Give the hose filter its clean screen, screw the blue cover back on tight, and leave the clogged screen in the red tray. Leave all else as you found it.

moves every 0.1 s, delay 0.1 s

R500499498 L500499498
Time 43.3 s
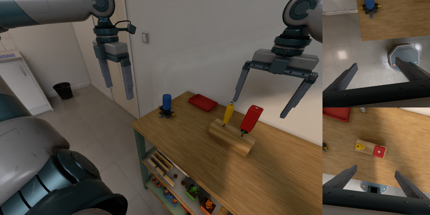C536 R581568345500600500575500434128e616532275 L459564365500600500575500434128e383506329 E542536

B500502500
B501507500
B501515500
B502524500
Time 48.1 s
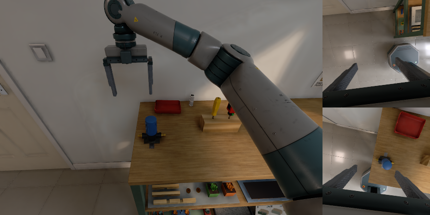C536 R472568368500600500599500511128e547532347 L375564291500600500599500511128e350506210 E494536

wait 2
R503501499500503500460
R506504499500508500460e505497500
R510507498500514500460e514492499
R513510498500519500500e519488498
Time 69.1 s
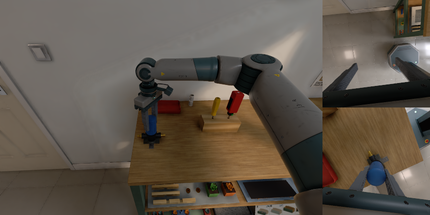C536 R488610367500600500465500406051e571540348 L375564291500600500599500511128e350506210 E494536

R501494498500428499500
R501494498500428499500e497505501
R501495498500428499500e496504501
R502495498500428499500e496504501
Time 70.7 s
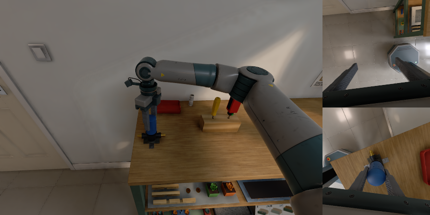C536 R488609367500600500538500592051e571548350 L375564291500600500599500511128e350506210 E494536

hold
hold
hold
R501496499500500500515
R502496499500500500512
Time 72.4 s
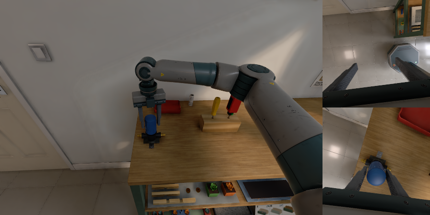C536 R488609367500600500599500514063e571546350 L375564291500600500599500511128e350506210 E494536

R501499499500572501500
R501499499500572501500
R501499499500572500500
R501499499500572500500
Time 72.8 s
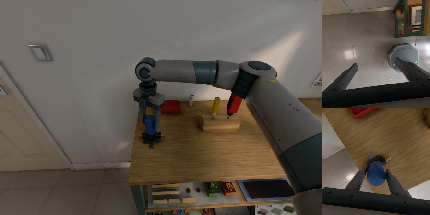C536 R488610367500600500571500429063e571543349 L375564291500600500599500511128e350506210 E494536

R501499499500572500500
R501499499501572500500e498492499
R502499499501572500500
R501499499501572500500
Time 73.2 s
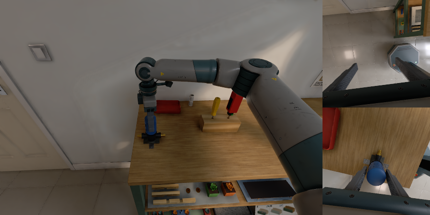C536 R488610367500600500506500400063e571542349 L375564291500600500599500511128e350506210 E494536

R501498499500572501500e499489498
R501499499500572501500
R501499499500572500500
R501499499500572500500
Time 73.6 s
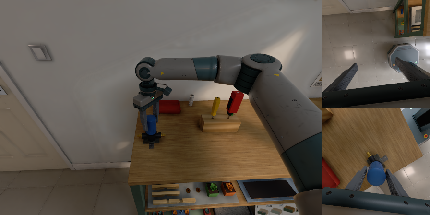C536 R488609367500600500423500436063e571537348 L375564291500600500599500511128e350506210 E494536

R501498499500572500500
R501499499501572500500
R501499499501572500500
R501499499500572500500e496487497
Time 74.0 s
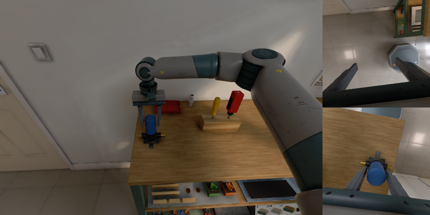C536 R488609367500600500400500503063e570535348 L375564291500600500599500511128e350506210 E494536

R501499499500572500500
R501499499500572500500
R501498499500559500500
R502499499500537500500
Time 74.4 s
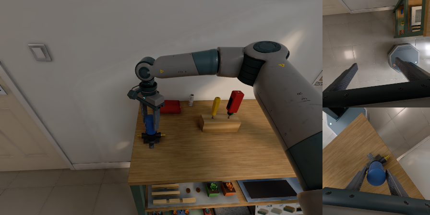C536 R488609367500600500442500582063e569529346 L375564291500600500599500511128e350506210 E494536

hold
R501499500500505500500
hold
R501499499
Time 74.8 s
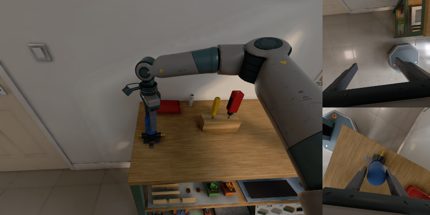C536 R488609367500600500462500593063e569528346 L375564291500600500599500511128e350506210 E494536

hold
R501499499500500500460
R501499499500500500460
R501499499500500500460
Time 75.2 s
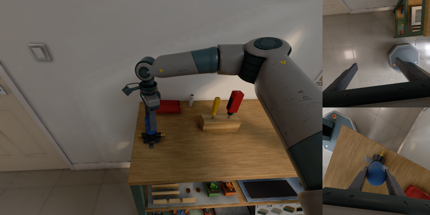C536 R488609367500600500463500593051e569528346 L375564291500600500599500511128e350506210 E494536

R501499499500500500490
R501499499500498500490
R501497499500491500490
R501494499500481500500
R501494499500463500500
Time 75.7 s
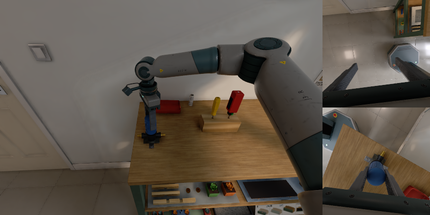C536 R488609367500600500455500589051e569529346 L375564291500600500599500511128e350506210 E494536

R501494499500447500500
R501494499500435500500
R501494499500430500500
R501494499500428500500
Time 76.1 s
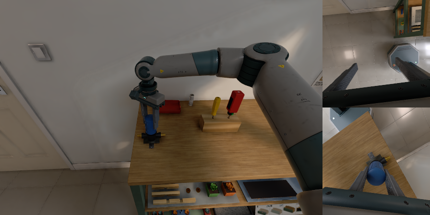C536 R488609367500600500414500552051e570531346 L375564291500600500599500511128e350506210 E494536

R501494499500428500500e501508502
R501494498500428500500
R501494498500428500500
R501494498500428500500
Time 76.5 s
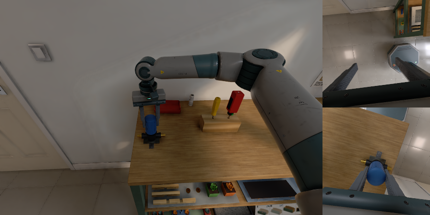C536 R488609367500600500404500472051e571535347 L375564291500600500599500511128e350506209 E494536

R501495498499428500500
R501495498499428500500
R502495498499428500500
R502495498499428500500
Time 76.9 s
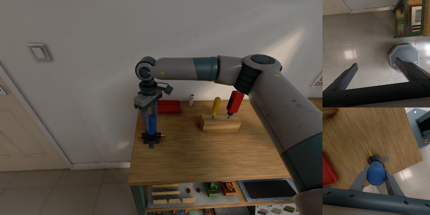C536 R488609367500600500465500406051e571540348 L375564291500600500599500511128e350506209 E494536

R502495498500428500500e499505501
R502495498500428500500
R502495499500428499500
R502495499500428499500
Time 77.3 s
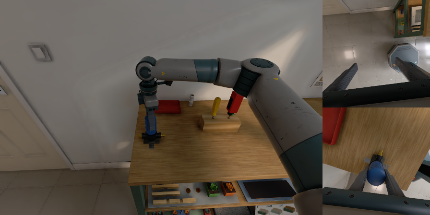C536 R488609367500600500536500407051e571542348 L375564291500600500599500511128e350506209 E494536

R502495499500428499500
R502495499500428499500
R502496499500428499500
R502496499500428499500
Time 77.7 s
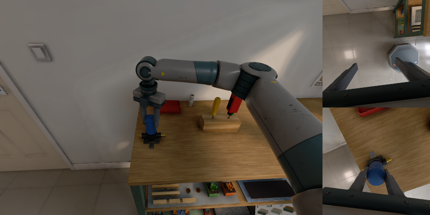C536 R488609367500600500596500473051e571546349 L375564291500600500599500511128e350506210 E494536

R502496499500428499500
R502496499500427500500e496503501
R502496499500427500500e496503501
R502496499500428500500e498501500
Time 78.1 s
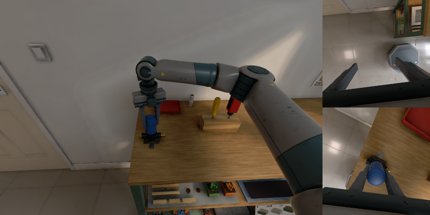C536 R488609367500600500585501553051e571548349 L375564291500600500599500511128e350506210 E494536

R502496499500432500500
R501496499500451500500
R501497499500473500500
hold
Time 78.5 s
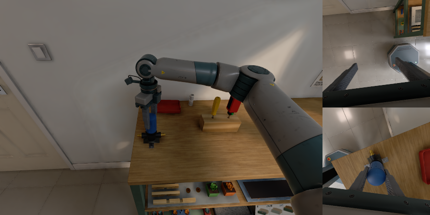C536 R488607367500600500540501592051e571547350 L375563291500600500599500511128e350506210 E494536

hold
hold
R501499498
R501493498
R501484498
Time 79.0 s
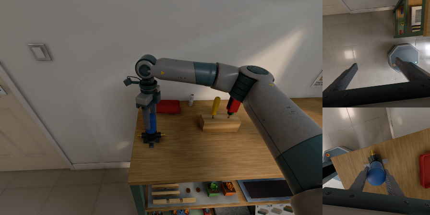C536 R488607367500600499536500593051e571547350 L375563291500600500599500511128e350506210 E494536

R501469499500501500500
R501453499500502500500
R507444500500504500500
R518445500501506500500
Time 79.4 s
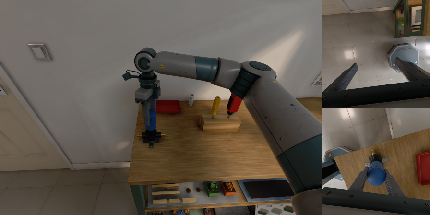C536 R488597367500600499538501593051e570540349 L375563291500600500599500511128e350506210 E494536

R535458501500508500500
R552478503500509500500
R565495504500511500500
R569506505500511500500e560506487
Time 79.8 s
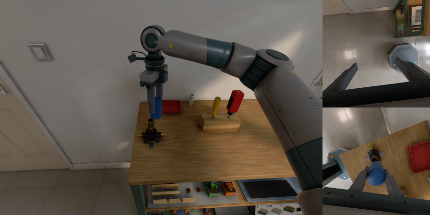C536 R497585368500600500544500590051e577535347 L375563291500600500599500511128e351506210 E494536

R564517504500511500500
R554529503499509499500
R538543501499506499500
R523552500500504499500
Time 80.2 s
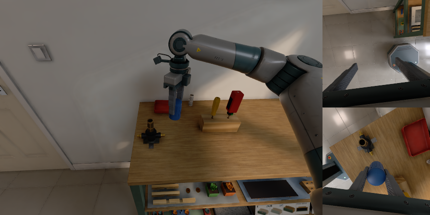C536 R519592370500600500556500583051e599542342 L374564291500600500599500511128e350506210 E494536

R511557499
R504557499500501500500
R502552499
R501543499
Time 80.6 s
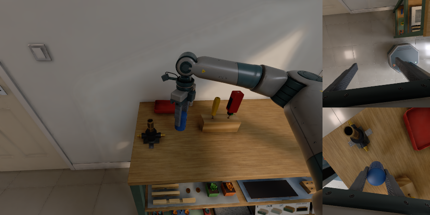C536 R523610370501600500558500581051e602553342 L374564291500600500599500511128e350506210 E494536

R501532499
R501522499e501511500
R501515499e500507500
R501509499e500504500
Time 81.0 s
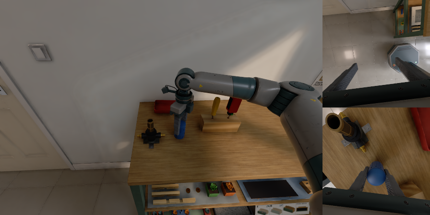C536 R523622370500600499558500581051e603558342 L374564291500600500599500511128e350506210 E494536

Re500503500
hold
R501500499
hold
hold
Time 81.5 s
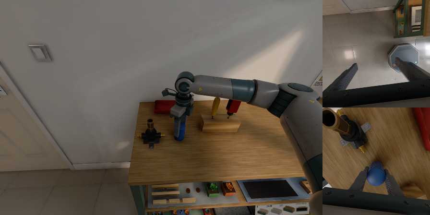C536 R523624370500600500558500581051e603558342 L374564291500600500599500511128e350506210 E494536

R501500499500501500519
hold
hold
hold
R500493499
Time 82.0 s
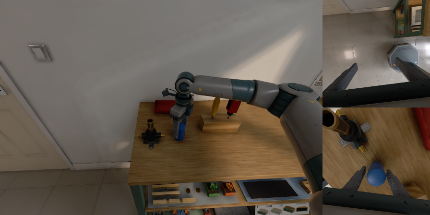C536 R523624370500600500559500581070e603559342 L374564291500600500599500511128e350506210 E494536

R500483499500502500500
R500467499500504500500
R501451499501506500500
R498441499501509500500
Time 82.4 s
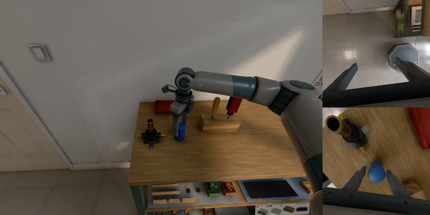C536 R523615370500600500562500579070e603554342 L374564291500600500599500511128e350506210 E494536

R493437499503513501500
R484446499504516501500e485466502
R476461500507520501500
R468478500509521502500
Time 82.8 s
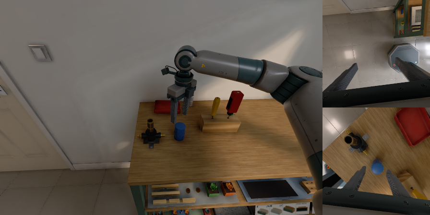C536 R520598370500600503572498569070e600546342 L374564291500600500599500511128e350506210 E494536

R464489500510522503500
R462495499511522504500
R462498499511522504500
R462499499511522505500
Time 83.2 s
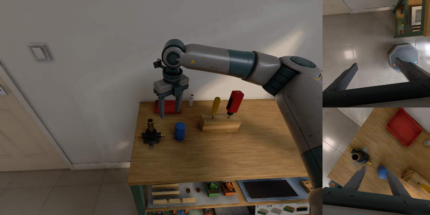C536 R506594370499599516589493545070e590539345 L374564291500600500599500511128e350506210 E494536

R462499499511522506500
R462498499511522507500
R463498499511521507500
R469501499509518507500
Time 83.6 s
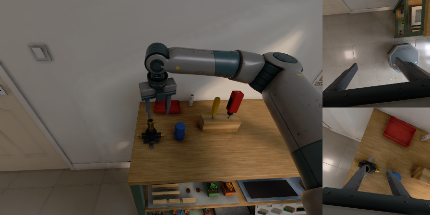C536 R493594370498596529598495521070e579537347 L375564291500600500599500511128e350506210 E494536

R480504499506514506500
R490506499503510504500
hold
hold
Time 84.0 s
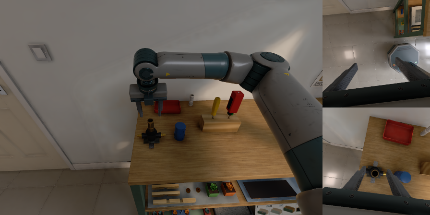C536 R488596370498594534600500507070e574538348 L375564291500600500599500511128e350506210 E494536

hold
hold
R501508499
R501518500
R501530500
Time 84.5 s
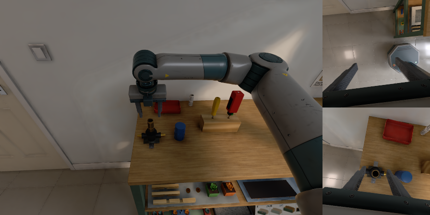C536 R487598370498594534600500507070e574539348 L375564291500600500599500511128e350506210 E494536

R501536500
R501535499
R501530499
R501518499
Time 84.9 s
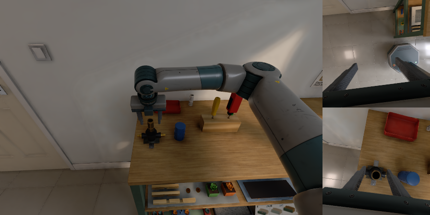C536 R487609370498594534600500507070e574545349 L375564291500600500599500511128e350506210 E494536

hold
hold
hold
R501499499500500500460
R501499499500500500460
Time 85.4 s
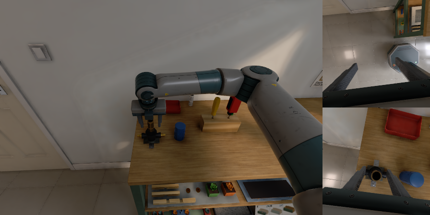C536 R487612370498594534600500507070e574548349 L375564291500600500599500511128e350506210 E494536

R501499499500500500460
R501499499500500500483
hold
hold
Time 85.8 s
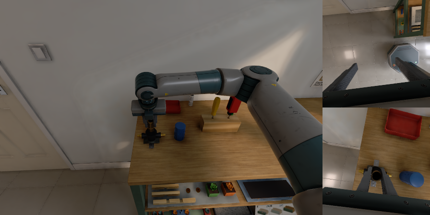C536 R487612370498594534600499507029e574548349 L375564291500600500599500511128e350506210 E494536

R501497499
R501489499500500501493
R501478500500500501504
R503463502
R505454508
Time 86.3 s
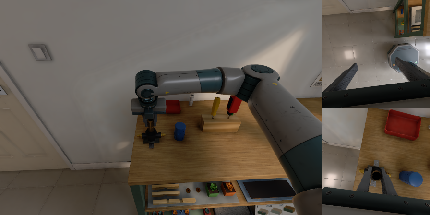C536 R487610370498594534600500507028e574546349 L375564291500600500599500511128e350506210 E494536

R513460524
R522474541
R529489555
R532496561
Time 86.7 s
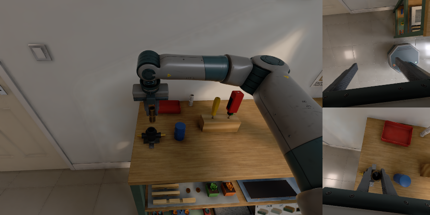C536 R492597379498594533600500507028e579540348 L375564291500600500599500511128e350506210 E494536

R532499563
R532500563
R531500562
R532501562
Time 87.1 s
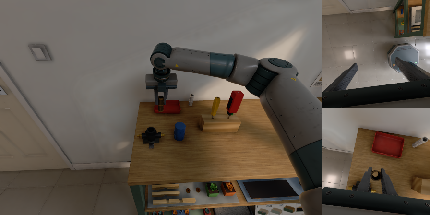C536 R501596400497594533600500507028e582542347 L374564291500600500599500511128e350506210 E494536

R532503562
R531508560
R526521551
R521534540
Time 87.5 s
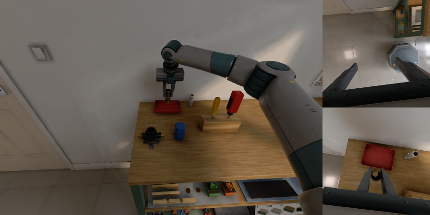C536 R510598418497595533600501507028e581544348 L375564291500600500599500511128e350506210 E494536

R513539524
R507535511
R502522502
R501510499
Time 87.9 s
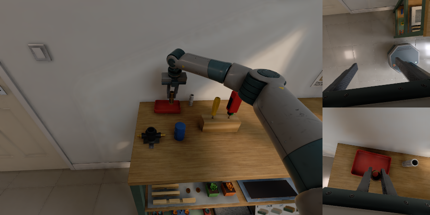C536 R515609429497594533600500507028e580551348 L374564291500600500599500511128e350506210 E494536

hold
hold
hold
hold
R501506499
